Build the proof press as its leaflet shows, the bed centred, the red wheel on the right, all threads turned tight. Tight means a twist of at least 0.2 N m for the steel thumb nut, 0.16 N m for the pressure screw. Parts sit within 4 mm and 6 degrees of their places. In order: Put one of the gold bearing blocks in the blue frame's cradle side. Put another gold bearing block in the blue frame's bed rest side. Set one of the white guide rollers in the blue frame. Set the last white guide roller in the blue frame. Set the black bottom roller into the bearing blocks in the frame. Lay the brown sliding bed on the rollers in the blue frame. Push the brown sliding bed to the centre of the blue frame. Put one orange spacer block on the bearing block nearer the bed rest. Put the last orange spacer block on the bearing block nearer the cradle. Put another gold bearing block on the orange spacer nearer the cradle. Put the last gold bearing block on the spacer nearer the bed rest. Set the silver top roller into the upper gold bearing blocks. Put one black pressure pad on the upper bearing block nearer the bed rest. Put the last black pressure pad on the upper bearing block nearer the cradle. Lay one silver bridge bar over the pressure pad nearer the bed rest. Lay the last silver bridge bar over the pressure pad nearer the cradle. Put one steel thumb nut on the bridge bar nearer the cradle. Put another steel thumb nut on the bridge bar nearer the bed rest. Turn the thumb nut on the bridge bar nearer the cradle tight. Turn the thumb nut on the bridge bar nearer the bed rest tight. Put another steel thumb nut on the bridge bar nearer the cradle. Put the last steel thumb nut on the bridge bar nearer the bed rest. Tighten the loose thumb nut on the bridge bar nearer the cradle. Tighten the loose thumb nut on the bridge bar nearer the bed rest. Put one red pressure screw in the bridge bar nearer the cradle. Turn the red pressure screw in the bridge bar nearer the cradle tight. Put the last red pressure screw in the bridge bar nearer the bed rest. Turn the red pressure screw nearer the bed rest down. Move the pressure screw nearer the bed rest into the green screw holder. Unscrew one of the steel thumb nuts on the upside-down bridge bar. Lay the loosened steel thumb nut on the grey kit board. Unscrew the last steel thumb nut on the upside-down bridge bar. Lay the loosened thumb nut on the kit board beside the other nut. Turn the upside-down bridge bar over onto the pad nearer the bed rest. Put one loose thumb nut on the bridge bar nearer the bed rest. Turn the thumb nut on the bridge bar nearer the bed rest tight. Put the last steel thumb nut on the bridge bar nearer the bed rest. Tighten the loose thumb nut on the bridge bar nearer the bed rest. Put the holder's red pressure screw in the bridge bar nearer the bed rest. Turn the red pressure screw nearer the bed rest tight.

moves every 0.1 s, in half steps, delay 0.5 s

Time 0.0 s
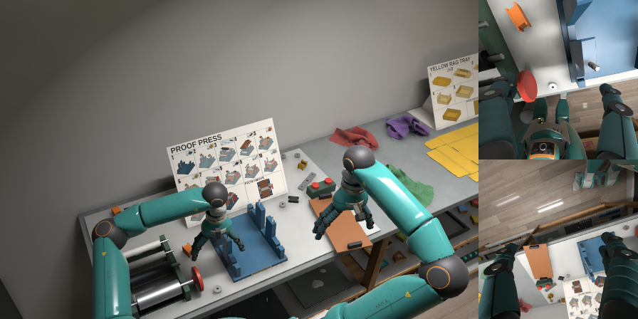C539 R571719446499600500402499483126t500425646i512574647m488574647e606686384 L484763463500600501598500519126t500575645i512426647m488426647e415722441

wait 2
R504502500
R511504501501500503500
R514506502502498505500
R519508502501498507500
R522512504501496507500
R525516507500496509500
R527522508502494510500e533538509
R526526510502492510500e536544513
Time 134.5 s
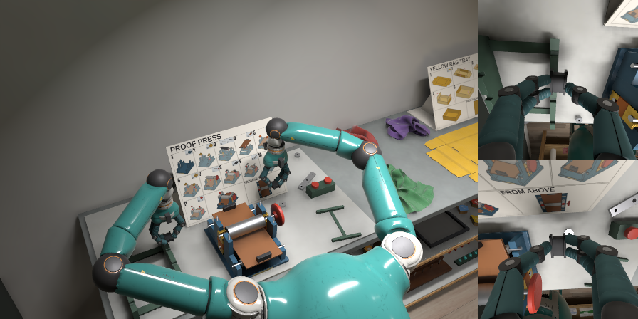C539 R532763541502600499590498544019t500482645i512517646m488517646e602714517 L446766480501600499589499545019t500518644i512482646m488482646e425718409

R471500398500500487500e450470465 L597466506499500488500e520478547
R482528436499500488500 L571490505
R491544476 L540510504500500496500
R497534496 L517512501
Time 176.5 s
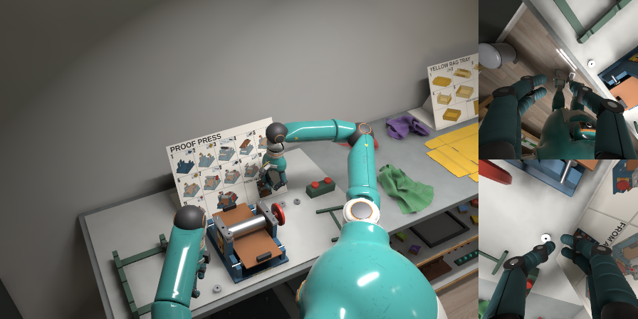C539 R532768541500600500419500558008t500487646i512512646m488512647e605720551 L473742419500600500532500595036t500527646i512474647m488474647e470704348

B511534445
B512534444
B512534445
B511533448
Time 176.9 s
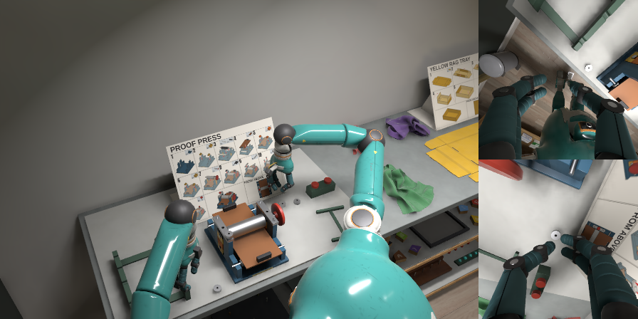C539 R539768539500600500426500567008t500487646i512512647m488512647e613720541 L467742424500600499543500590036t500527646i512474647m488474647e455704354

B510531451
B509528456
B508524462
B506519469
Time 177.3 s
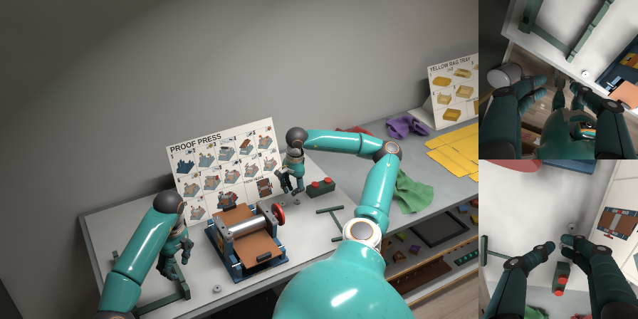C539 R549768534500600500438500579008t500487646i512512647m488512647e622720524 L458742433500600500557500582036t500527646i512474647m488474647e436704366

B504514476
B503509485
B501504494
hold
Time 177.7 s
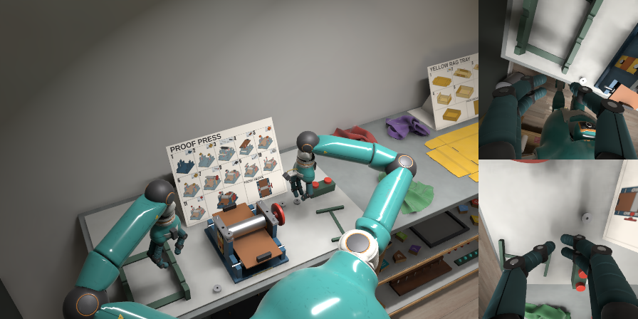C539 R557768528500600500451500587008t500487646i512512647m488512647e628720507 L452742442500600500569500572036t500527646i512474647m488474647e420704379

hold
hold
hold
hold
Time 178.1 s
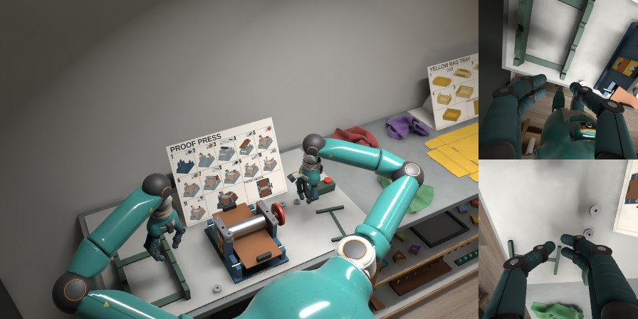C539 R561768525500600500458500591008t500487646i512512647m488512647e630720498 L450742447500600500574500567036t500527646i512474647m488474647e413704387

Rt500493503i500508503m500508503
Rt500474506i500527506m500527506
Rt500453504i500547504m500543504
Rt500448497i500550498m500550498
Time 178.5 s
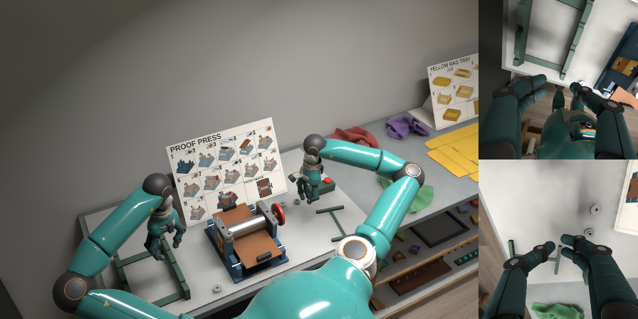C539 R561768525500600500458500591008t500487646i512512647m488512647e630720498 L450742448500600500575500567036t500527646i512474647m488474647e413704387

Rt500463494i500538494m500539494
Rt500480494i500521494
hold
hold
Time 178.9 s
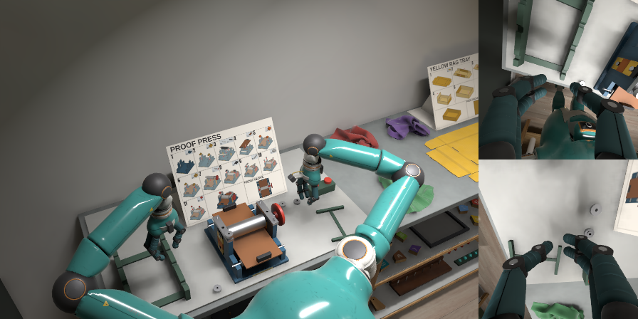C539 R561768525500600500458500591025t500479649i512520650m488520650e630720498 L450742448500600500575500567036t500527646i512474647m488474647e412704387

hold
R500504509500496500500t500504500i500497500m500497500
R499510515500494500500t500513500i500488500m500488500
R498512519500494500500i500488500
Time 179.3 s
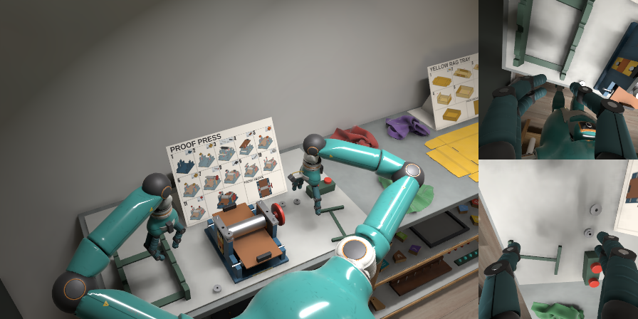C539 R561768525500600500458500591125t500428647i512570648m488570648e630720498 L450742448500600500575500567036t500527646i512474647m488474647e412704387

R500510520500492500500t500510500i500489500m500489500
R500510518500492500500t500507500i500489500m500490500
R499510517500494500500t500505500i500489500m500489500
R498510519500494500500t500505500i500489500m500489500
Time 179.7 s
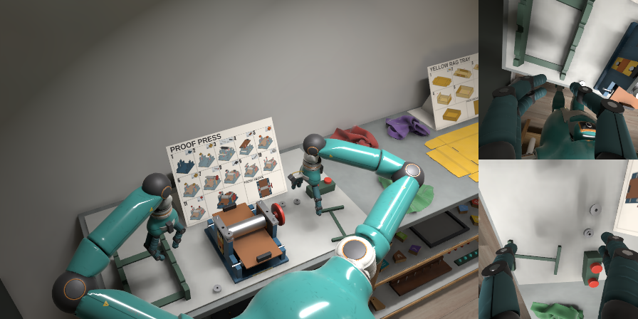C539 R561768526500600500457500590126t500426645i512573647m488573647e630720498 L450742447500600500575500567036t500527646i512474647m488474647e412704387

R500512520500492500500t500506499i500489498m500489499
R498512519500492500500t500507500i500489494m500489495
R498510519500494500500t500508500i500488489m500488490
R498510519500496500500t500509499i500488486m500487485
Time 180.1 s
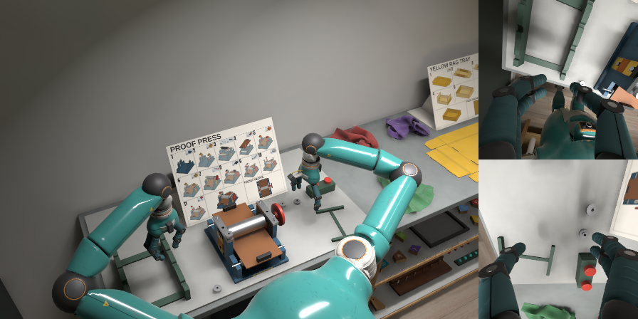C539 R561771530500600500452500587101t500440646i512558647m488558647e629720499 L450742448500600500575500567036t500527646i512474647m488474647e412704387

R497512516500496500500t500509495i500496493m500493490
R496512514500496500500t500509491i500496494m500497493
R496510514t500509488m500499497
R496510514503498499500t500510490i500500499m500501500
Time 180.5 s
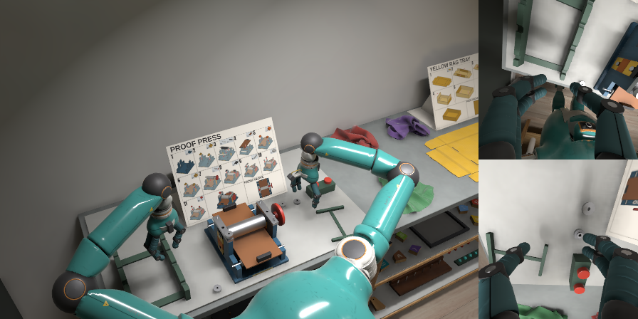C539 R560773534500600500447500585079t500447646i512543645m488544646e627721501 L450742448500600500575500567036t500527646i512474647m488474647e412704387

R494510513t500509499i500496499m500496499
R495510511500498500500t500497503i500500499m500499500
R495510511t500499498
R494510513t500502497i500497499m500498499
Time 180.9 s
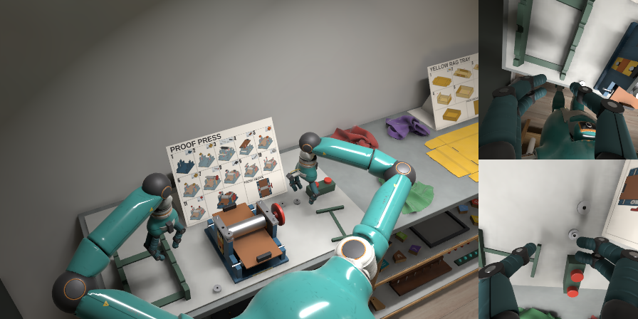C539 R560776538500600499444500583055t500460639i512532632m488532631e625723503 L450742448500600500575500567036t500527646i512474647m488474647e412704387

R494512513t500510495i500493498m500494498
R495512511t500501497i500500501m500501500
R495512511i500503501
R495510511
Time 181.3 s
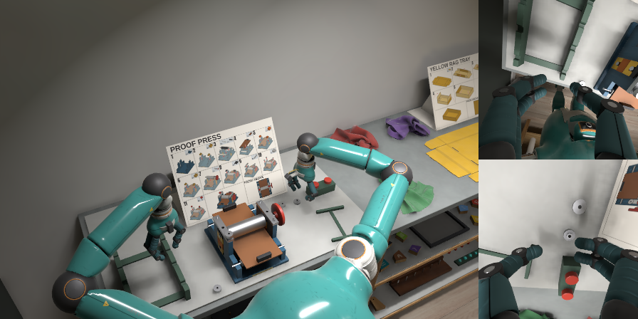C539 R559778540500600500443500582045t500468635i512530631m488530631e624723504 L450742448500600500575500567036t500527646i512474647m488474647e412704387

R495510511
R495506506
hold
R500500500
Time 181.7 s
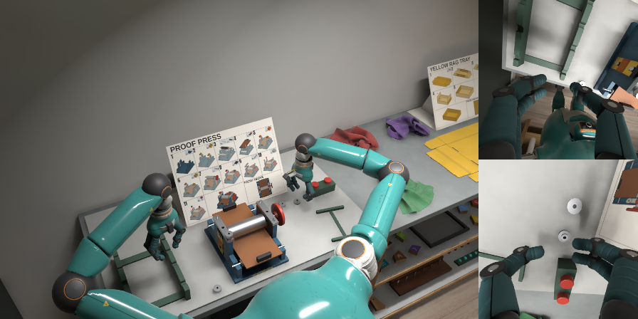C539 R557780543500600500443500582038t500472631i512527629m488527630e622725505 L450742448500600500575500567036t500527646i512474647m488474647e412704387

hold
R502504501t500503500i500496500m500497500
R501524503
R501544503499500502500t500504500m500497500
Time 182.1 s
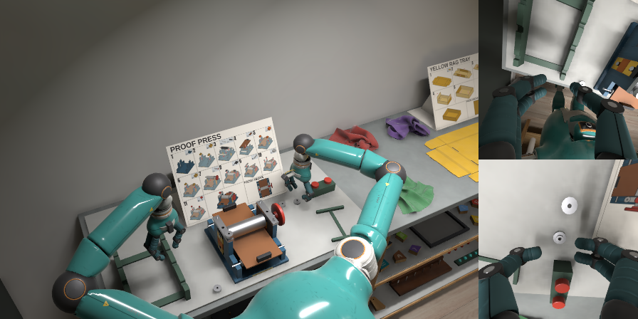C539 R556783545500600500443500582046t500468630i512531631m488530630e620726506 L450742448500600500575500567036t500527646i512474647m488474647e412704387

R501546503t500504499i500499499
R500536500t500500499i500499500m500500501
R500528500t500499500m500499500
R500520500500502500500t500499500
R500510500
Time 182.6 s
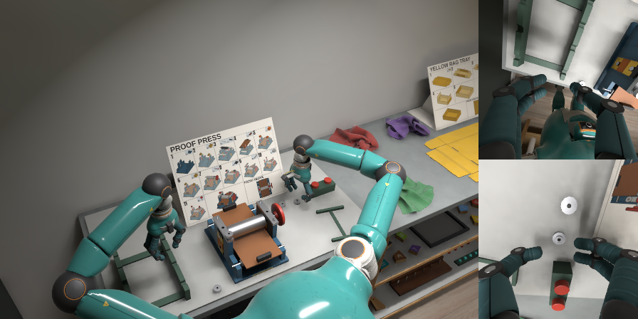C539 R556785545500600500443500582042t500470630i512528631m488529630e620726507 L450742447500600500575500567036t500527646i512474647m488474647e412704387

R500504500
hold
Ri500501500
Rt500504500i500496500m500496500
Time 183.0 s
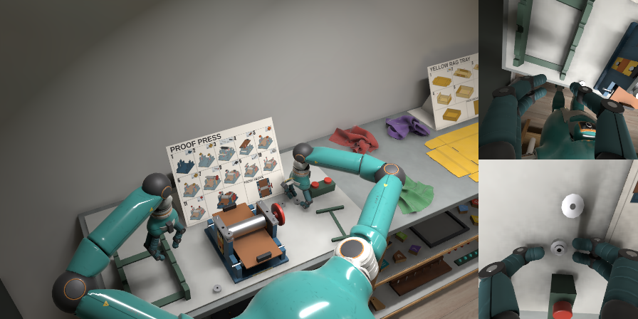C539 R557794546500600500443500582039t500471629i512527630m488527631e620729507 L450742448500600500575500567036t500527646i512474647m488474647e412704387

Rt500512500i500488500m500488500
Rm500488500
Rt500509500i500493500m500490500
Rt500503501i500498500
Rt500496499i500498499m500500499
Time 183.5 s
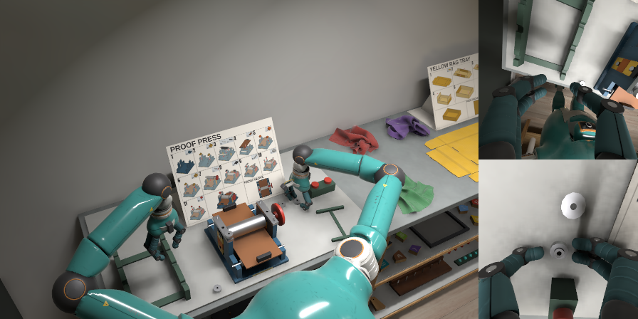C539 R557795546500600500443500583038t500472629i512527630m488527631e620729507 L450742448500600500575500567036t500527646i512474647m488474647e412704387

Rt500498498i500496498m500498498
hold
Rt500503499i500495499m500496499
Rm500496499
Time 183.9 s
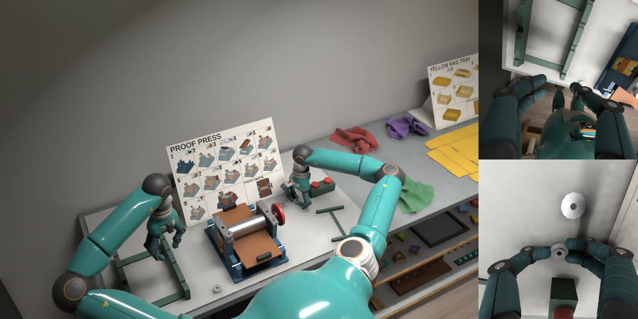C539 R557795546500600500444500583018t500482630i512517631m488516631e620729507 L450742448500600500575500567036t500527646i512474647m488474647e412704387

Rt500504499
hold
R500498500t500505498i500496498m500496498
R500490500
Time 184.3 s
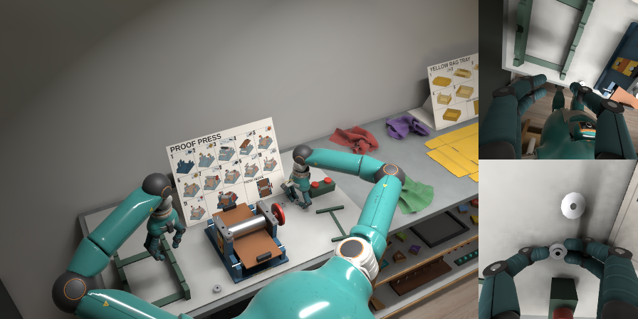C539 R557795546500600500444500583019t500479629i512516630m488515630e620729507 L450742448500600500575500567036t500527646i512474647m488474647e412704387

R500480500i500495498
R500476500
R500478500
R500488500
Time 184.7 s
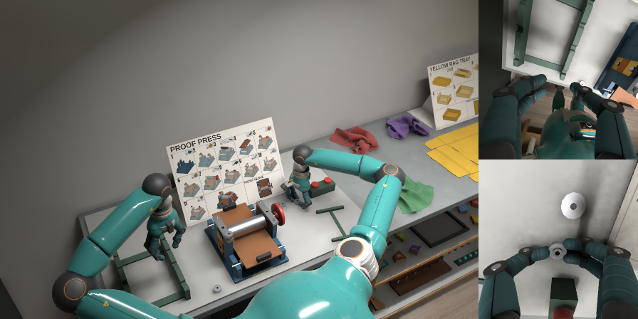C539 R557795546500600500444500583018t500480629i512515631m488514630e620729507 L450742448500600500575500567036t500527646i512474647m488474647e412704387

R500496500
hold
R500500500
hold
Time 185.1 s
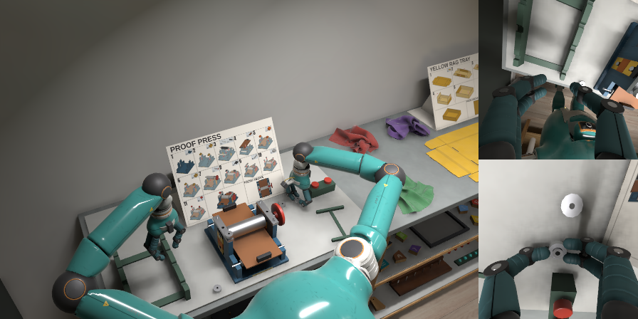C539 R556791546500600500443500583017t500480629i512515631m488514630e621728507 L450742448500600500575500567036t500527646i512474647m488474647e412704387

hold
Re501514503
Re503524504
Re503526504
Re503528504
Re499530506
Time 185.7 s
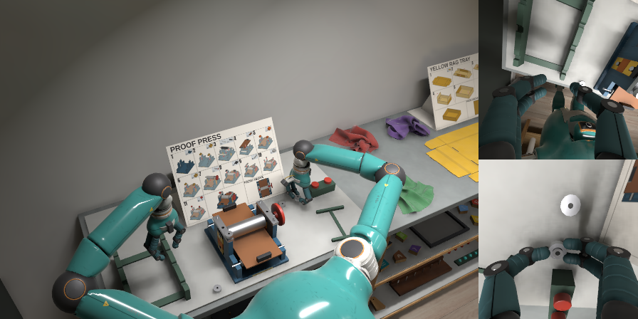C539 R557790546500600500443500583017t500480629i512515631m488514630e621728507 L450742448500600500575500567036t500527646i512474647m488474647e412704387

Re498532504 Le498502499
R499498502e498534504
Re496536505
Re493540506
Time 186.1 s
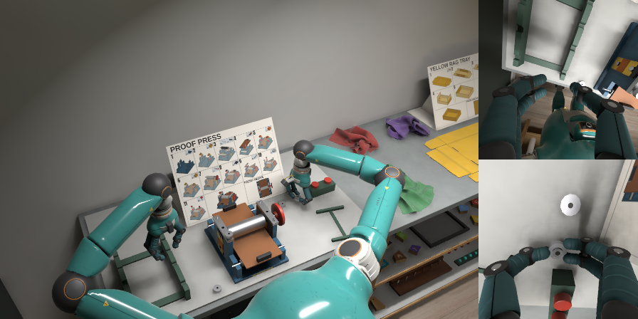C539 R557790546500600500444500583017t500480629i512515631m488514630e621732507 L450742448500600500575500567036t500527646i512474647m488474647e412704387

Re494542504
Re492546503
Re490546502
R500500500e485548504
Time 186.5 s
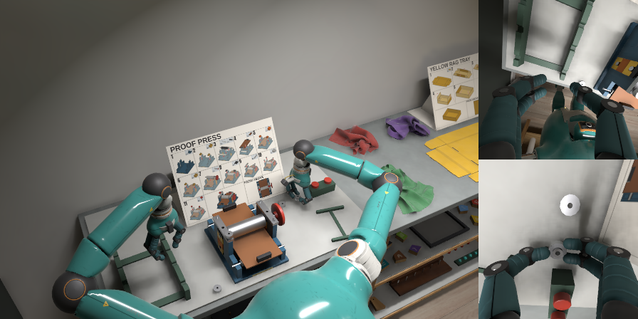C539 R556790546500600500443500582017t500480629i512515631m488514630e621739508 L450742447500600500575500567036t500527646i512474647m488474647e412705387

R501498498e483546503
R502476481e501510498
R504452460501500503500e523458493
R505446434494500513500e558428475
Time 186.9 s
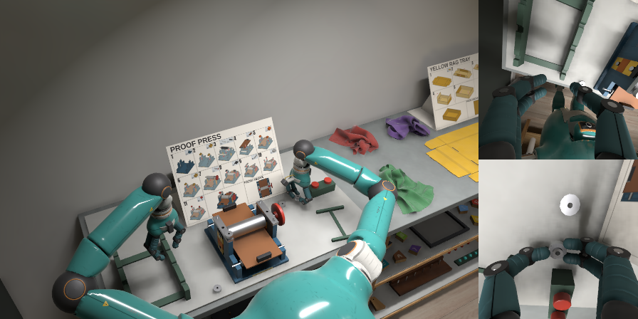C539 R556790546499600500443500582017t500480629i512515631m488514630e619748509 L450742448500600500575500567036t500527646i512474647m488474647e412705387

R507452415485500526500t500504499m500495498e579432455
R508470426484500530500t500505499i500494497m500494497e571454452
R504488449486498524500e555472459
R503496461488498521500t500506498m500494497e542468462
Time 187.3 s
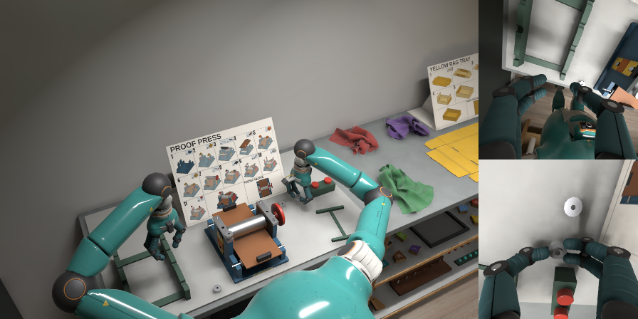C539 R557786543499600500443500582017t500480629i512515631m488514630e617755509 L450742448500600500575500567036t500527646i512474647m488474647e412705387

R504496464489500519500t500504499i500495498m500495498e541464460
R502496463489500519500e534482465
R502496463488498521500e529530476
R501500452483498532500m500495497e534598474
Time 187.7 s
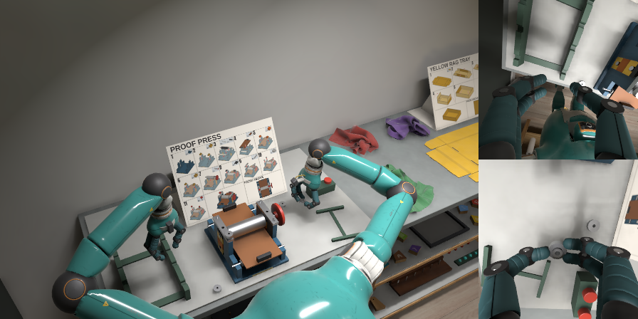C539 R558777527482598492444497583017t500480629i512515631m488514630e631742502 L450742447500600500575500567036t500527646i512474647m488474647e412704387

R499504436475500548500t500505498e535646459
R497508437471500557500i500494497m500494496e520664448
R488510450470500559500t500506497e502650444
R479516459468500558500
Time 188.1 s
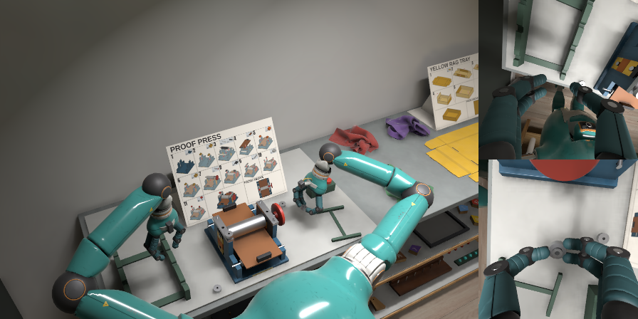C539 R558776518466592483444495583017t500480630i512515631m488513631e641739493 L450742447500600500575500567036t500527646i512474647m488474647e412705387

R473522463468498562500
R472526465469498561500t500505498
R475528473476498546500t500504499i500495498m500495497
R478528481485500528500
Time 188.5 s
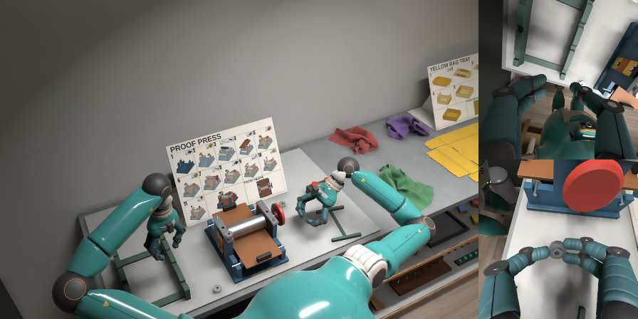C539 R556777506436570469447490584017t500480630i512514631m488513630e646764485 L450742447500600500575500567036t500527646i512474647m488474647e412705387

R480528486493500514500
R485528491
R485532491
R499500502500500500500 L499500502
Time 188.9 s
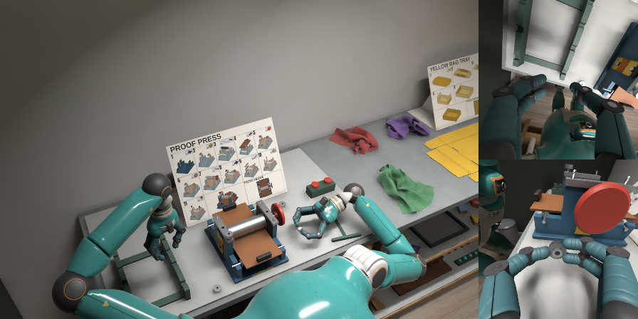C539 R550780498414527457452487587017t500480629i512515631m488513630e642793470 L450742448500600500575500567036t500527646i512474647m488474647e412705387

R499500502
hold
hold
hold
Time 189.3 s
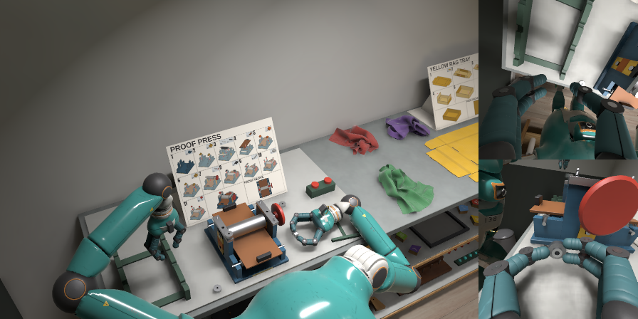C539 R548783496412517456454485587017t500480630i512514631m488513630e637801464 L450742447500600500575500567036t500527646i512474647m488474647e412704387

R499500502500500500500e508492502
Re518480504
Re524472505
Re522472504
hold
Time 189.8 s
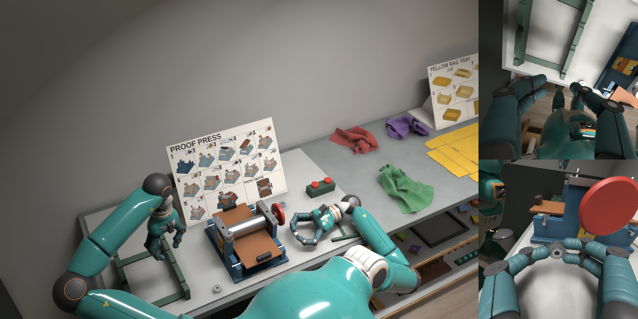C539 R548783496412517457454484587017t500480630i512514631m488513630e637801464 L450742447500600500575500567036t500527646i512474647m488474647e412705387

hold
hold
hold
R492506503490520484500e501508483
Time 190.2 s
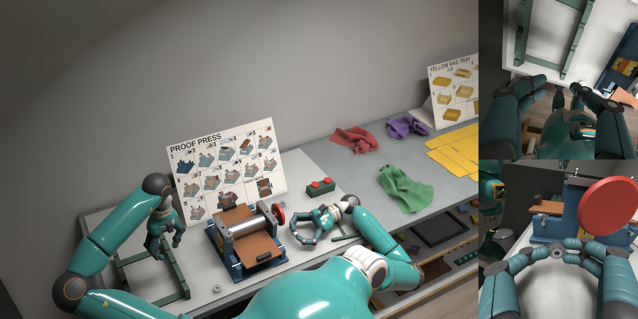C539 R547783496412518457454484587017t500480630i512514631m488513630e640798465 L450742448500600500574500567036t500527646i512474647m488474647e412705387

R484514506481536471500
R486518502485526480500
R490520498
R495518497
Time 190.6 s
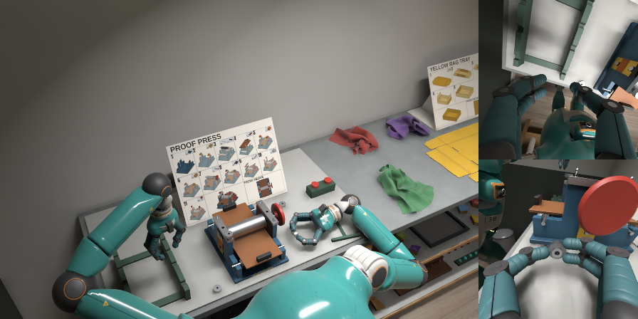C539 R548783496412518457454484587017t500480630i512514631m488513630e642796465 L450742448500600500575500567036t500527646i512474647m488474647e412704387

R498514499
R500508500
hold
hold
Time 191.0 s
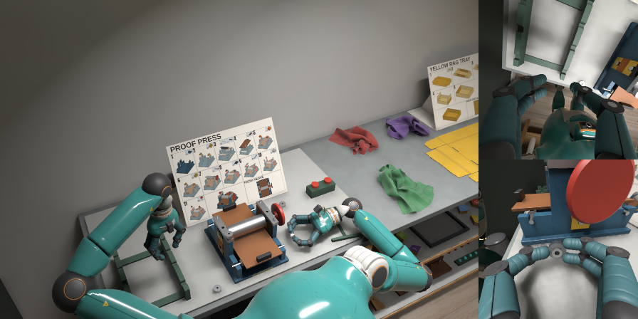C539 R545787497408527470469499595017t500480630i512514631m488513630e644795462 L450742447500600500575500567036t500527646i512474647m488474647e412704387

R523500508t500505498i500495497
R550500517
R569500522t500502499i500498499m500498499
R580500527t500499500i500501500m500501500
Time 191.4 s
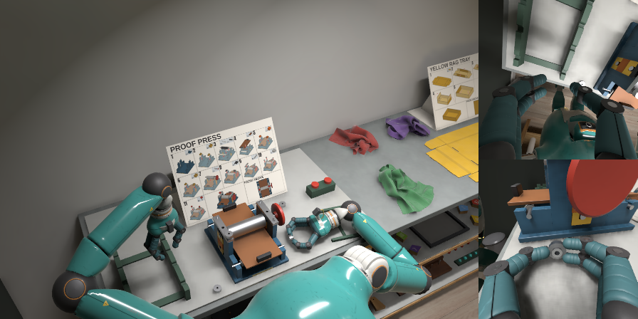C539 R544789497408527470468499595017t500480630i512514631m488513630e644796460 L450742448500600500575500567036t500527646i512474647m488474647e412704387

R588500528t500498500i500502500m500502500
R592496530t500496500i500504500m500504500
R588486528t500495500i500505500m500505500
R578476526t500490500i500513500m500514500
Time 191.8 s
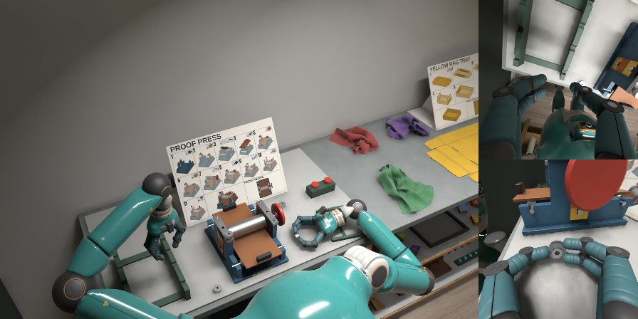C539 R552789499408527470469499595017t500480630i512514631m488513630e645796459 L450742448500600500575500567036t500527646i512474647m488474647e412704387

R561468520t500491501i500513500m500514500
R541462513503500495500t500494501i500510499
R511464505512500466500
R486472496523500433500e539396534
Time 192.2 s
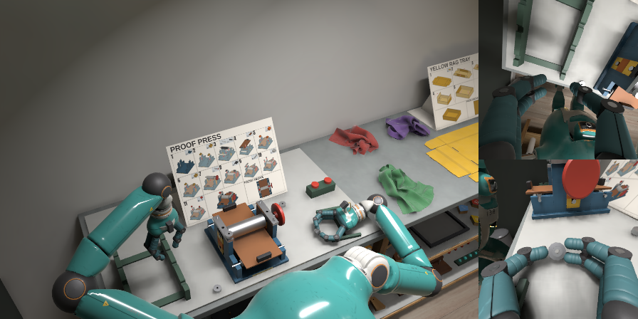C539 R572788506408526470469498595023t500477630i512517631m488516631e649792455 L450742448500600500575500567036t500527646i512474647m488474647e412704387

R475476493527500420500t500501499e534374545
R475478493527500420500
R474480494527500420500
R474482494527500420500
